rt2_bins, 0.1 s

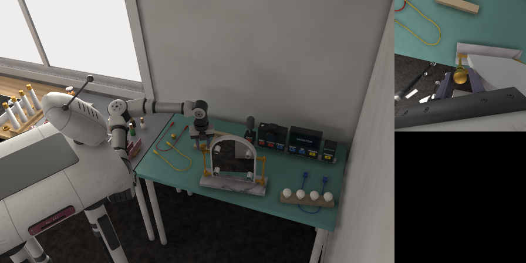R 693 67 234, 0 0 -100, 86 -52 0, 37. Base. Camera 17 -985 1415, 40 64 -66, 81 -58 -8

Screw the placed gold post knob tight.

0 128 128 128 128 128 174 170 128 128 128
